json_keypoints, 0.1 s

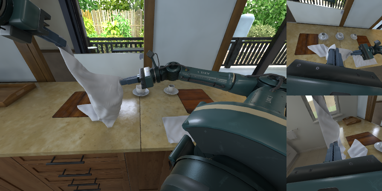R 435 -316 318, 69 69 -21, 70 -71 -2, 2. L 523 -162 479, 40 -71 -57, -87 -50 1, 2. Head -47 34. Camera 89 -65 527, 56 -61 -55, -73 -68 0
{"right": {"points": [351.7, -399.3, 343.0, 427.1, -308.6, 318.4, 442.3, -323.9, 318.1]}, "left": {"points": [474.6, -76.8, 547.5, 513.6, -167.8, 478.9, 532.2, -157.1, 478.7]}, "head": [-0.825, 0.587]}

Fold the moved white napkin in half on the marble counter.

{"right": {"points": [343.9, -414.4, 389.2, 427.3, -334.9, 354.5, 439.8, -350.7, 354.0]}, "left": {"points": [476.4, -55.0, 508.4, 511.5, -148.9, 441.8, 529.4, -139.9, 441.5]}}
